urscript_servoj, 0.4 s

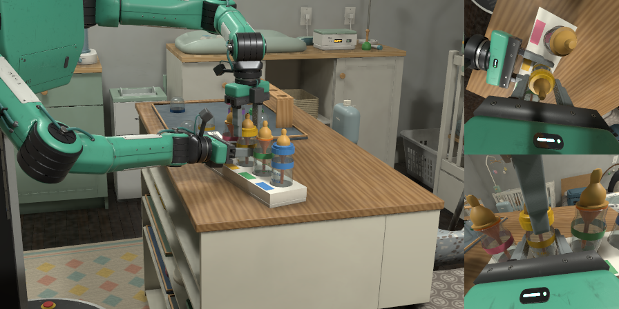R joints 54 17 -91 91 -39 -29 -82, 623 153 915, 66 74 -13, 75 -67 1, 50. L joints 85 34 -94 94 -95 83 -149, 618 148 967, 1 0 -100, 49 87 1, 51. Torso joints 691. Base. Camera 1116 -1316 1385, -33 90 -30, 94 35 1
servoj([0.9510, 0.3033, -1.5968, 1.5833, -0.6783, -0.5018, -1.4236]) # right
rq_move(138) # right
servoj([1.4896, 0.5892, -1.6450, 1.6334, -1.6571, 1.4549, -2.5974]) # left
rq_move(136) # left
set_torso([0.691])
set_base([0.000, 0.000, 0.0000])

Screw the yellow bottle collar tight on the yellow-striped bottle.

servoj([0.9548, 0.3027, -1.5997, 1.5819, -0.6719, -0.5001, -1.4250]) # right
rq_move(161) # right
servoj([1.5031, 0.5870, -1.6646, 1.6323, -1.6454, 1.4421, -2.9090]) # left
rq_move(158) # left
set_base([0.000, 0.000, -0.0003])
